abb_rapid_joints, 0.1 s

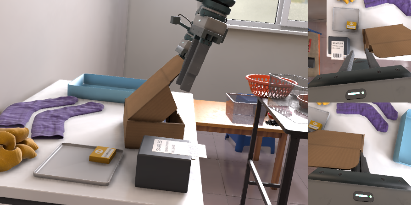R joints 72 49 -116 129 -156 67 94, 501 -207 119, 45 10 -89, 14 -99 -4, 2. L joints 87 15 -116 129 56 -82 133, 442 37 191, 28 3 -96, 19 -98 2, 45. Torso joints 879. Camera 463 954 374, 5 -97 -25, -99 -8 9
T_ROB_R: MoveAbsJ [71.8,48.5,-115.8,129.3,-156.2,66.5,94.5], vmax, fine, tool0;
T_ROB_R: g_MoveTo 1.7;
T_ROB_L: MoveAbsJ [86.5,14.8,-115.6,129.3,56.3,-82.1,132.7], vmax, fine, tool0;
T_ROB_L: g_MoveTo 45.1;
Set_torso [879.3];

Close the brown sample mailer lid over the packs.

T_ROB_R: MoveAbsJ [72.0,48.7,-115.8,129.1,-155.7,65.8,94.0], vmax, fine, tool0;
T_ROB_R: g_MoveTo 0.0;
T_ROB_L: MoveAbsJ [92.0,17.9,-109.4,124.3,76.6,-75.5,118.6], vmax, fine, tool0;
